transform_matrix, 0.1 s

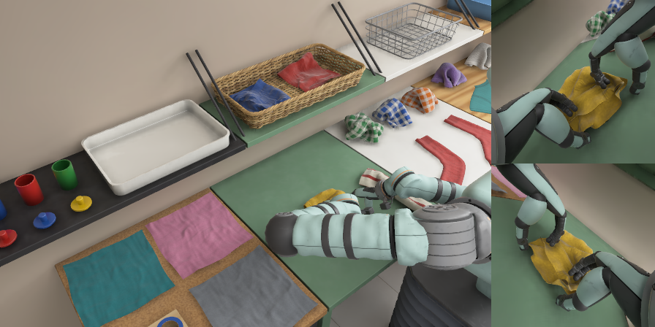R 438 -6 14, 2 21 -98, 99 14 5, 38, tips 13 14 105, 18 65 106, 3 65 105. L 454 88 22, 1 -15 -99, -97 25 -5, 42, tips 13 -12 105, 18 -66 106, 3 -66 105. Base. Camera -146 796 1028, 64 -42 -65, -58 -81 -4
right matrix: -0.146 0.989 0.020 0.438 0.967 0.139 0.213 -0.006 0.208 0.051 -0.977 0.014; gripper: 0.038; thumb: 0.013 0.014 0.105; index: 0.018 0.065 0.106; middle: 0.003 0.065 0.105
left matrix: -0.251 -0.968 0.009 0.454 -0.958 0.247 -0.149 0.088 0.142 -0.046 -0.989 0.022; gripper: 0.042; thumb: 0.013 -0.012 0.105; index: 0.018 -0.066 0.106; middle: 0.003 -0.066 0.105
base: 0.000 0.000 0.000

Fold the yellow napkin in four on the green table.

right matrix: -0.146 0.989 0.018 0.438 0.967 0.138 0.213 -0.006 0.208 0.049 -0.977 0.013; gripper: 0.039; thumb: 0.013 0.013 0.104; index: 0.017 0.065 0.106
left matrix: -0.250 -0.968 0.001 0.455 -0.960 0.247 -0.132 0.088 0.127 -0.034 -0.991 0.022; gripper: 0.051; thumb: 0.013 -0.007 0.105; index: 0.018 -0.071 0.106; middle: 0.003 -0.072 0.105
